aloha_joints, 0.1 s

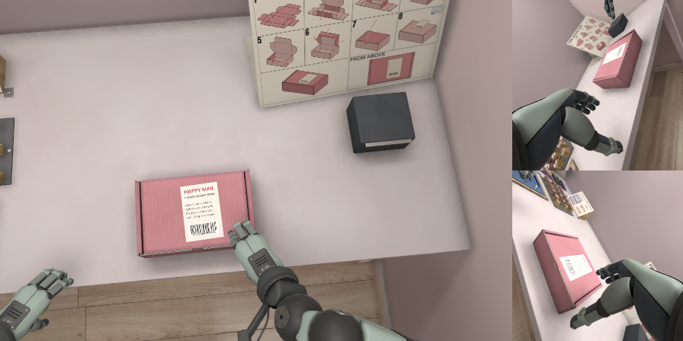R joints 93 44 100 114 64 25 -52, 532 -99 967, 16 8 -98, 89 42 18, 80, tips 12 -7 104, 17 84 106, 4 86 105, -11 85 102. L joints 142 67 30 121 29 2 -73, 484 252 932, 12 -7 -99, -84 53 -14, 70, tips 12 2 104, 18 -80 105, 3 -81 105, -11 -81 102. Torso joints 688. Base. Camera 465 -103 1785, 26 -3 -97, -9 -100 1
[2.481, 1.175, 0.526, 2.114, 0.500, 0.039, -1.282, 0.87, 0.012, 0.002, 0.104, 0.018, -0.080, 0.105, 0.003, -0.081, 0.105, -0.011, -0.081, 0.102, 1.631, 0.771, 1.741, 1.995, 1.121, 0.440, -0.903, 0.99, 0.012, -0.007, 0.104, 0.017, 0.084, 0.106, 0.004, 0.086, 0.105, -0.011, 0.085, 0.102, 0.688, 0.000, 0.000, 0.000]

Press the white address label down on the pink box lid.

[2.482, 1.173, 0.527, 2.113, 0.502, 0.037, -1.279, 0.87, 0.012, 0.002, 0.104, 0.018, -0.080, 0.105, 0.003, -0.081, 0.105, -0.011, -0.082, 0.102, 1.637, 0.773, 1.735, 1.993, 1.119, 0.430, -0.904, 0.98, 0.012, -0.007, 0.104, 0.017, 0.086, 0.105, 0.004, 0.086, 0.105, -0.011, 0.086, 0.102, 0.687, 0.000, 0.000, 0.000]
